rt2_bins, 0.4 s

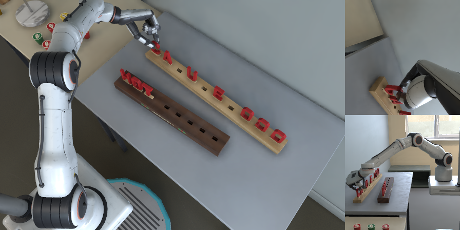R 731 291 106, 4 -66 -75, 100 -1 5, 0, tips 21 51 176, 23 78 178, 9 61 97, -14 57 87, -30 56 78. Base. Camera 193 -308 1035, 31 30 -90, 66 -75 -2

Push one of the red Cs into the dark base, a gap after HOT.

0 128 128 147 128 128 128 255 128 128 128 128 128 128 128 129 124 127 129 125 127 129 124 128 128 128
